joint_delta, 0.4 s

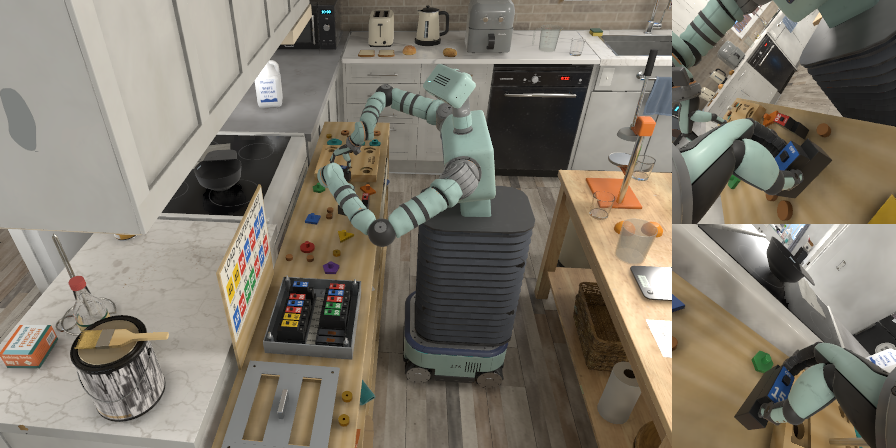R joints 95 56 -78 118 91 -108 135, 516 -122 955, 0 0 -100, 96 -27 0, 43, tips 13 12 104, 18 67 105, 4 67 105. L joints 62 44 -35 97 134 -110 -19, 465 102 927, 0 0 -100, 37 93 0, 20, tips 13 -23 104, 17 -55 105, 3 -55 105. Torso joints 206. Base. Camera 271 1717 2012, 12 -80 -58, -99 -12 -4

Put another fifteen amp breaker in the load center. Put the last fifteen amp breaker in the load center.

R517445542462499539369485t501521496i500487498m500491498 L562522504501570472552485t502481494i500513496m500506498 B500500500
